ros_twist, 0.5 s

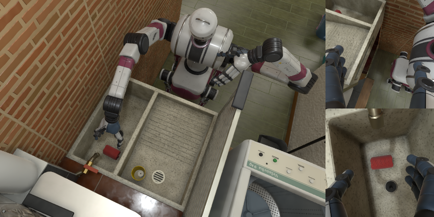R 917 -216 188, 46 -1 -89, -11 -99 -5, 100, tips 0 -60 145, 23 58 147, 0 58 147, -23 58 147. L 450 142 415, 16 -67 -73, -96 -27 4, 126, tips 0 76 145, 23 -74 147, 0 -74 147, -23 -74 147. Camera 1098 96 1253, -38 -12 -92, -40 92 5

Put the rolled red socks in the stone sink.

right_twist: {linear: {x: -0.002, y: 0.002, z: 0.011}, angular: {x: 0.00, y: 0.00, z: -0.02}}
right_gripper: {position: 0.100}
right_thumb: {thumb_x: 0.000, thumb_y: 0.000, thumb_z: 0.000}
right_index: {index_x: 0.000, index_y: 0.000, index_z: 0.000}
right_middle: {middle_x: 0.000, middle_y: 0.000, middle_z: 0.000}
right_ring: {ring_x: 0.000, ring_y: 0.000, ring_z: 0.000}
left_twist: {linear: {x: 0.000, y: 0.000, z: 0.000}, angular: {x: 0.00, y: 0.00, z: 0.00}}
left_gripper: {position: 0.126}
left_thumb: {thumb_x: 0.000, thumb_y: 0.000, thumb_z: 0.000}
left_index: {index_x: 0.000, index_y: 0.000, index_z: 0.000}
left_middle: {middle_x: 0.000, middle_y: 0.000, middle_z: 0.000}
left_ring: {ring_x: 0.000, ring_y: 0.000, ring_z: 0.000}
